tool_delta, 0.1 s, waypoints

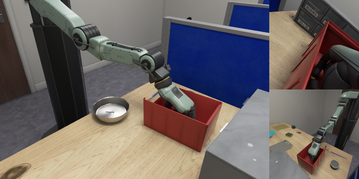R 171 508 597, 0 100 0, 78 0 -63, 0, tips 22 43 129, 25 69 131, 8 53 80, -14 50 72. Camera 517, 0 51 86, 100 0 0

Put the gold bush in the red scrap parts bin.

R500500501500500501501t501502499i500497499m500500502r500500500
